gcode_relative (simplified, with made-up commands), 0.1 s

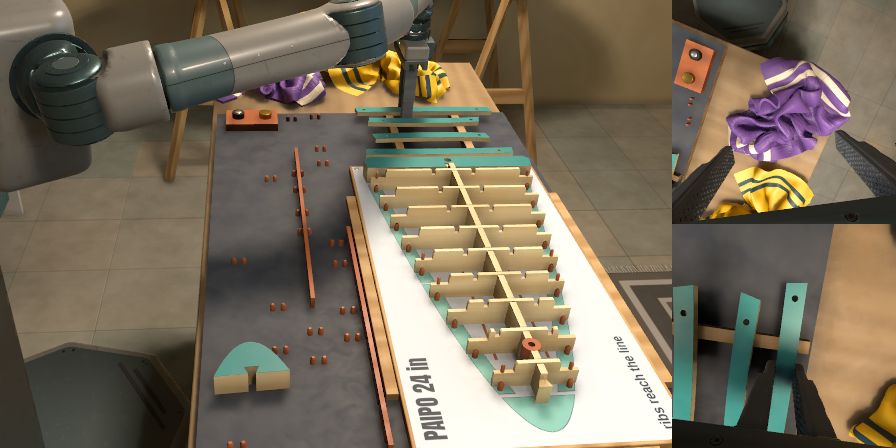R 778 -162 907, 1 0 -100, 50 87 0, 21. L 639 174 1105, 0 0 -100, 0 100 0, 128. Base. Camera -235 -1266 1620, 50 66 -56, 81 -58 4

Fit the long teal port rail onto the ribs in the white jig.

T1 G91 G1 X0.4 Y0.1 Z0.0 A0.0 B0.0 C0.0 S0.0
